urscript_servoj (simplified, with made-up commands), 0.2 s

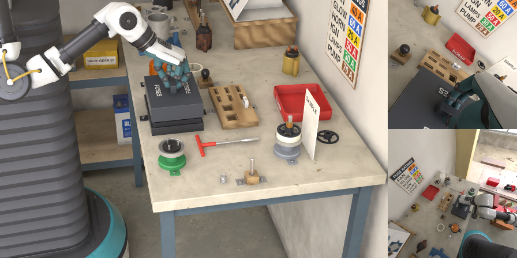R joints -5 26 126 13 -80 21, 409 -324 102, 3 -2 -100, 99 -12 4, 9, tips 14 35 124, 25 58 125, 6 59 125, -10 43 56, -22 41 51. Torso joints 425. Base. Camera 144 -1679 895, 19 80 -56, 97 -24 -1
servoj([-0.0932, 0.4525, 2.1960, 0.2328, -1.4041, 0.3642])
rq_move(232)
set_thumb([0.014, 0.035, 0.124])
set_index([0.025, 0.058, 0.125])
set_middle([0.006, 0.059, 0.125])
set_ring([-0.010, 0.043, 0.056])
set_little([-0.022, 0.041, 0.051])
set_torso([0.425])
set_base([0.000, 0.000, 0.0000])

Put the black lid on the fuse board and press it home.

servoj([-0.1038, 0.4332, 2.1741, 0.2138, -1.3759, 0.3505])
rq_move(255)
set_thumb([0.023, 0.084, 0.090])
set_index([0.018, 0.033, 0.111])
set_middle([0.004, 0.032, 0.107])
set_ring([-0.010, 0.042, 0.056])
set_little([-0.021, 0.041, 0.052])
set_base([0.000, 0.000, -0.0002])
